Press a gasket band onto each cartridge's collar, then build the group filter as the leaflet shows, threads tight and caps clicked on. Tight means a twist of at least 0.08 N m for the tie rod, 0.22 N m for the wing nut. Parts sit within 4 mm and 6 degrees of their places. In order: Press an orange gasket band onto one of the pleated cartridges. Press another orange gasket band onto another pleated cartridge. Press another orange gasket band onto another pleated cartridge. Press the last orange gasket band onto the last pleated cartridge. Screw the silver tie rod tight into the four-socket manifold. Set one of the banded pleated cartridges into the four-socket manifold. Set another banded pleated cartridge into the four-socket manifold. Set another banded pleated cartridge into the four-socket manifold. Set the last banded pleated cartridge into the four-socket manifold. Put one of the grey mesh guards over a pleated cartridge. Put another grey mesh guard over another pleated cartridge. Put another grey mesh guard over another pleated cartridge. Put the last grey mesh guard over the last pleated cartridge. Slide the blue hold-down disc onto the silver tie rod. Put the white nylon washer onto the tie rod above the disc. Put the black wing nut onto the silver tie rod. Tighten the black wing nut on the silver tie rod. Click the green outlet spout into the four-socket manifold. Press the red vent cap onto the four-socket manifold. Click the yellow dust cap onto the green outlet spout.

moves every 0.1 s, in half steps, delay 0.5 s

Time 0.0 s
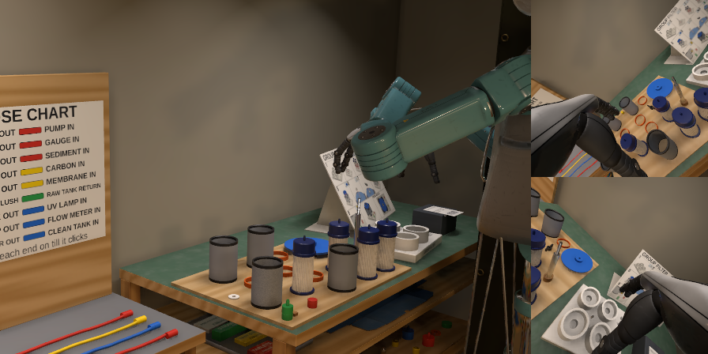C512 R614611749500600500424500564096t515488623i521606624m504606625e691601712 L558592664500600500576500436096t515512623i521394624m504394625e554565581

hold
B501503496
B503512485
B507524471
B511536457
B514546445
B516553436
B518557430
B519558428
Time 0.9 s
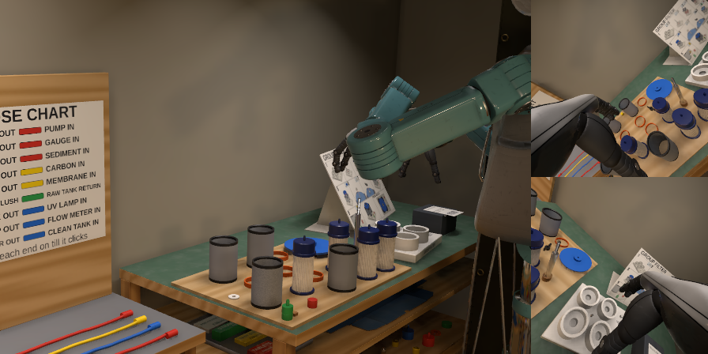C512 R615611749500600500426500567096t515488623i521606624m504606625e690601711 L557592665500600500574500433096t515512623i521394624m504394625e551565582

B519558428
B518555432
B516549439
B513541449
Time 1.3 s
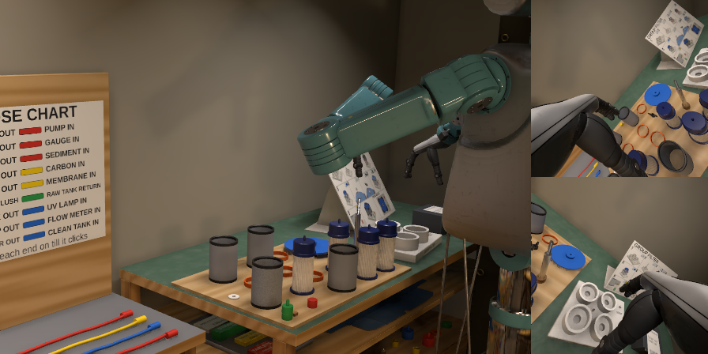C512 R617611744500600500438500579096t515488623i521606624m504606625e686601696 L546592672500600500562500421096t515512623i521394624m504394625e528565591

B509532461
B506521475
B503508489
hold
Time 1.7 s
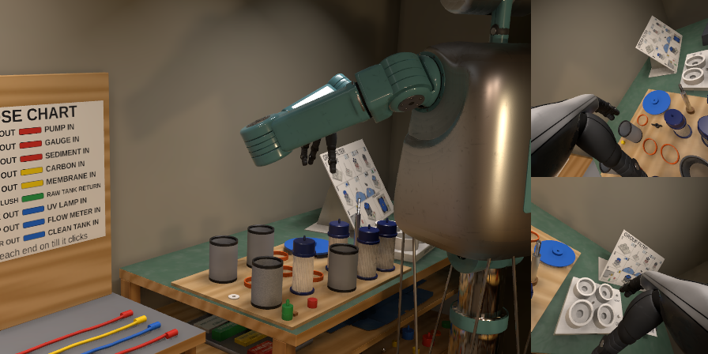C512 R619611739500600500456500590096t515488623i521606624m504606625e676601677 L534592684500600500544500410096t515512623i521394624m504394625e499565608

hold
hold
hold
hold
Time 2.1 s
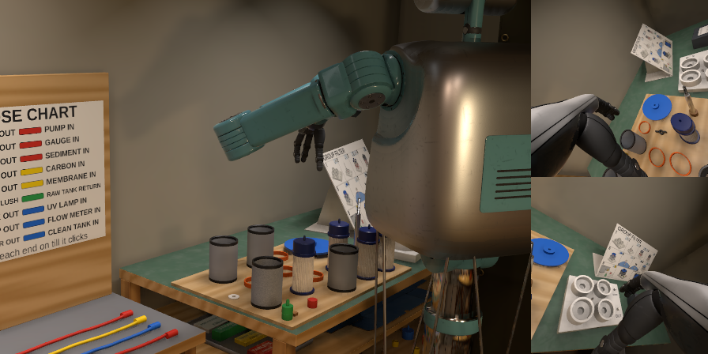C512 R620611737500600500466500594096t515488623i521606624m504606625e669601667 L529592691500600500534500406096t515512623i521394624m504394625e485565621

hold
hold
hold
hold
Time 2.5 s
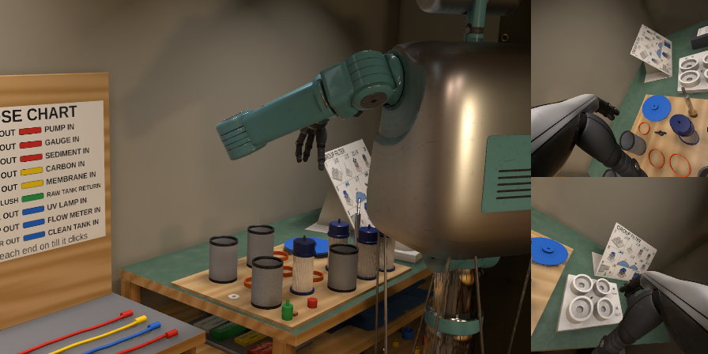C512 R621611737500600500466500594096t515488623i521606624m504606625e669601667 L530592691500600500534500406096t515512623i521394624m504394625e485565622

hold
Li501500500
Li502500500m501500500
Lm502500500
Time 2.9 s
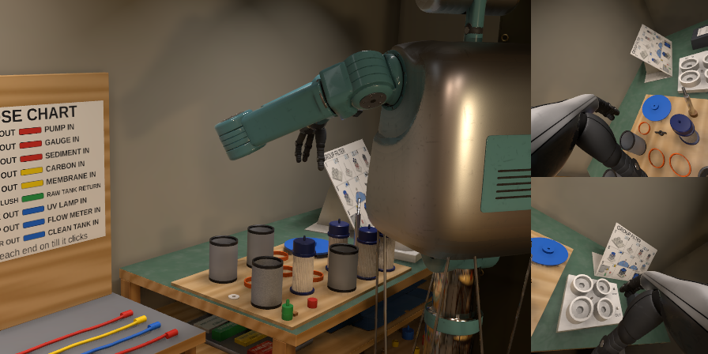C512 R621611737500600500466500594096t515488623i521606624m504606625e669601667 L530592691500600500534500406096t515512623i521394624m504394625e485565622

Li502500500
hold
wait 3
L487522505500514500500t500496501i500508501m500505500
L471548508500528500500t500490501m500511500
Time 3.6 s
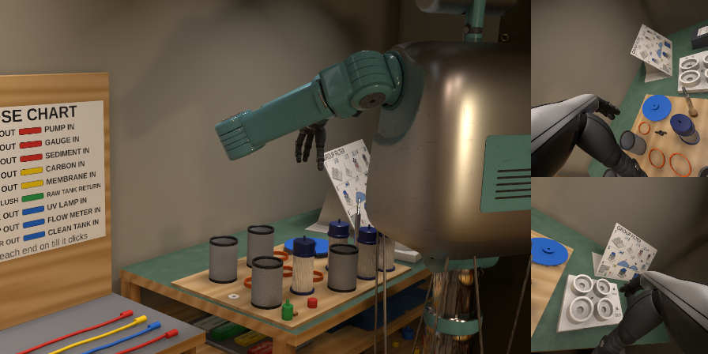C512 R620611737500600500466500594096t515488623i521606624m504606625e669601667 L530592691500600500534500406096t515512623i524395624m506394625e485565622

L459574511500540500500t500492501i500507500m500512500
L455590512500550500500t500494500i500505500m500505500
L458600513502554500500t500495500i500504500m500504500
L464602512502554500500t500490501i500505501m500505500
L471604508502554500500t500498500i500502500m500502500
L475606506502554500500
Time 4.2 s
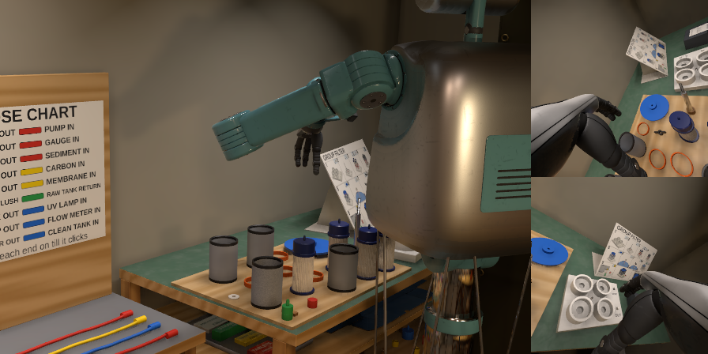C512 R621611737500600500466500594096t515488623i521606624m504606625e669601667 L527596692500600500525500403093t515508624i524401625m506399625e483565617

L481608506502554500500
L485606505500552500500
L491606504500552500500
L494602501502552500500
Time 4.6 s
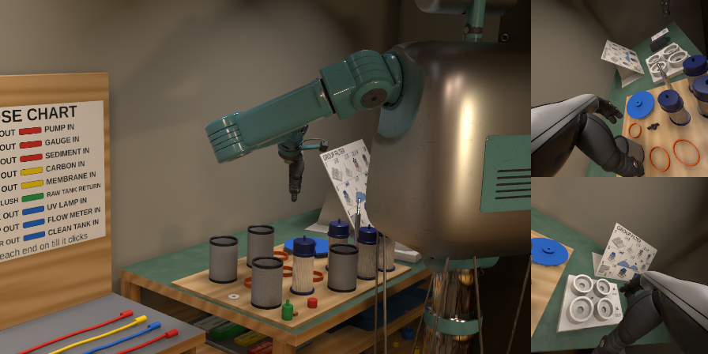C512 R620611737500600500466500594096t515488623i521606624m504606625e669601667 L520614694500600499493499400079t515500624i524406625m506406625e480565607

L498582500502542502500
L500558500500530502500
L500530500500516502500
hold
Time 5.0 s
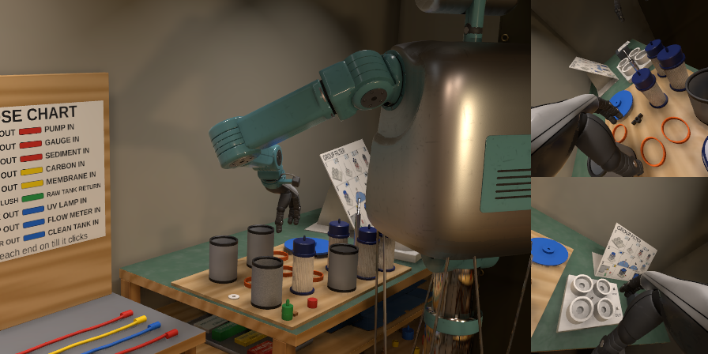C512 R620611737500600500466500594096t515488623i521606624m504606625e669601667 L515638695500600499452500412077t515499624i524408625m506407625e483568610

hold
L500500500500500500500
hold
hold
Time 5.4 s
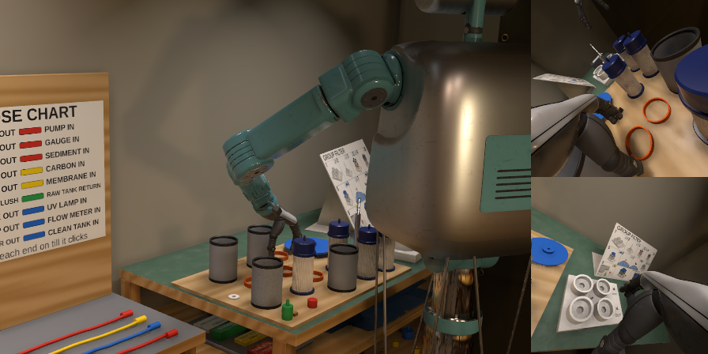C512 R620611737500600500466500594096t515488623i521606624m504606625e669601667 L514655696500600500430500429077t515499624i524408625m506407625e490576618

hold
L502516502
L505534505
L505540505
L502536502
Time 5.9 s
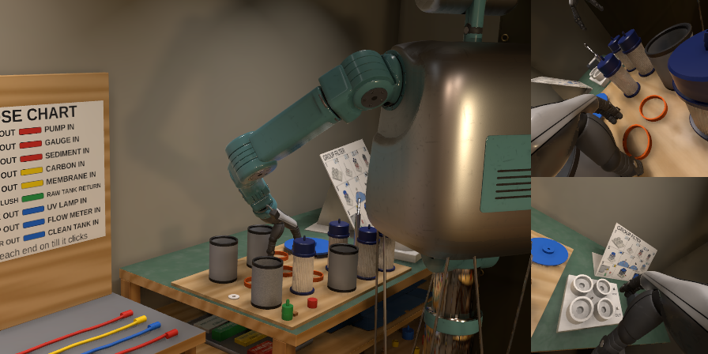C512 R620611737500600500466500594096t515488623i521606624m504606625e669601667 L514657696500600500426500432077t515499624i524408625m506407625e491577618

L500528500
L500518500
L500514500
L500512500
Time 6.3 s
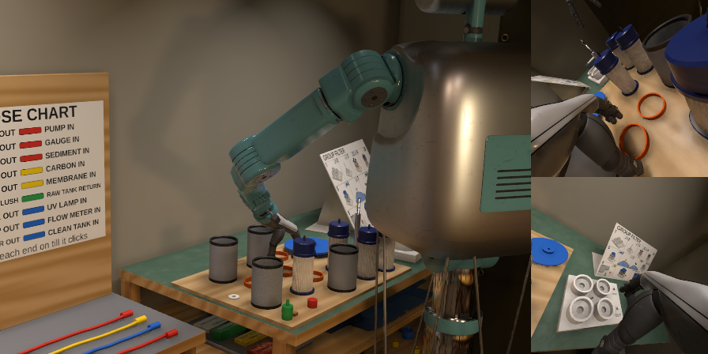C512 R620611737500600500466500594096t515488623i521606624m504606625e669601667 L515660696500600500426500433077t515499624i524408625m506407625e493579620

L500508500
hold
hold
hold
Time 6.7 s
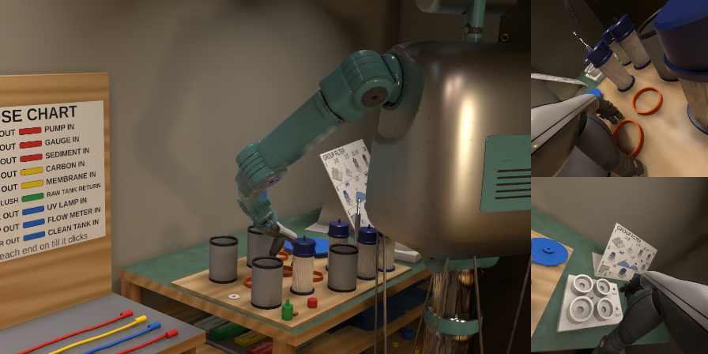C512 R620611737500600500466500594096t515488623i521606624m504606625e669601667 L515667697500600500426500432077t515499624i524408625m506407625e497582622

hold
L498500498
L498498498t500497500i500503500m500503500
L500498500t500495500i500505500m500505500
Lt500495500i500505500
Lt500495500i500505500m500505500
Lt500495500i500505500m500505500
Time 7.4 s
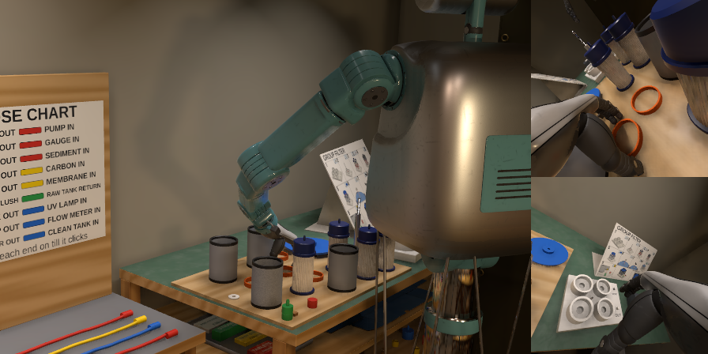C512 R620611737500600500466500594096t515488623i521606624m504606625e669601667 L515668697500600500426501432077t515499624i524408625m506408625e498583622

Lt500499500i500501500m500501500
Lt500496500i500502500m500502500
Lt500499500i500501500
Lt500496500i500503500m500502500
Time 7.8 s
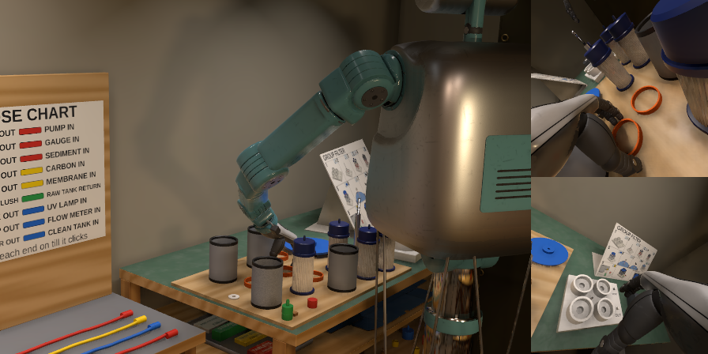C512 R620611737500600500466500594096t515488623i521606624m504606625e669601667 L515667697500600500426500432069t515495624i524412625m506412625e497582622

Lm500502500
Lt500496500m500502500
Li500503500m500502500
Lm500502500
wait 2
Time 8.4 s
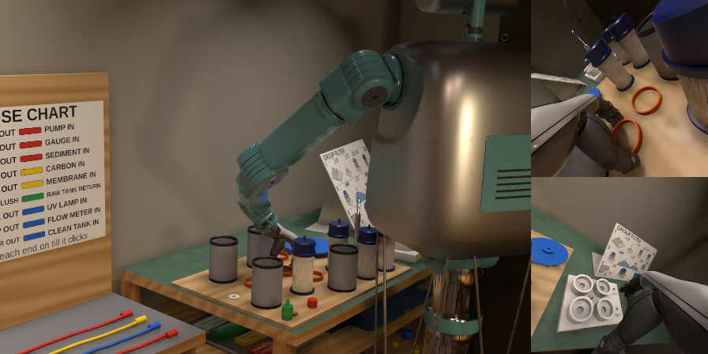C512 R620611737500600500466500594096t515488623i521606624m504606625e669601667 L515667697500600500426500432058t515490624i524417625m506417625e497582622

Lm500501500
L500486500
L500462500e473476490
L500434500500498500500i500501500
L502410500500496500500
L506396501500496500500
L513390505500496498500
